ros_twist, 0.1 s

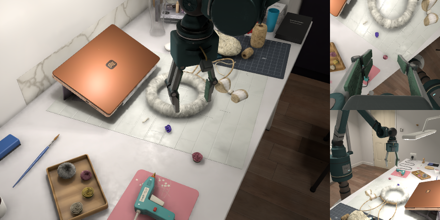R 833 35 954, -1 -2 -100, -72 -69 2, 88. Camera 553 711 1589, 35 -64 -69, -88 -48 0

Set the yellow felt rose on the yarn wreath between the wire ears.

twist: {linear: {x: 0.117, y: 0.229, z: -0.057}, angular: {x: 0.00, y: -0.04, z: -0.44}}
gripper: {position: 0.080}
